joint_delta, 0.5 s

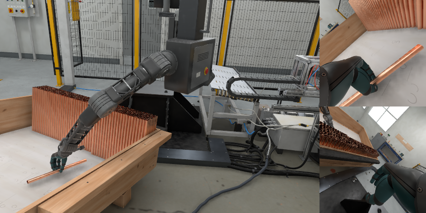R joints -2 47 17 115 75 -73 -40, 493 -381 650, 26 3 -97, 66 72 20, 36, tips 15 22 124, 21 72 125, 4 73 125, -12 72 122. L joints 36 62 -86 60 55 -2 20, 470 565 277, 1 17 -98, -99 15 1, 14, tips 13 -32 124, 20 -61 125, 5 -62 123, -13 -60 122. Torso joints 18. Base. Camera -582 1218 1145, 49 -79 -38, -84 -54 4

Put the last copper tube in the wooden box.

R501500500499500500500501t500500500i500501500m500500499r500500500 L511493481487508507500486t501481494i500514495m500502499r500504499 B500500500
